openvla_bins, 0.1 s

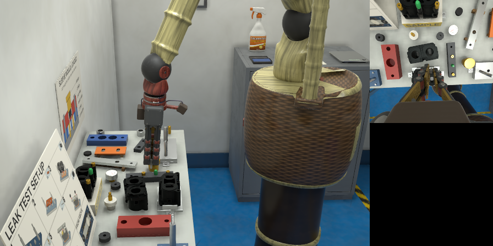R -99 102 1302, -8 91 42, -5 -42 91, 10. Camera 1611, 0 -91 -41

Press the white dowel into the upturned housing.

134 131 122 128 128 128 0
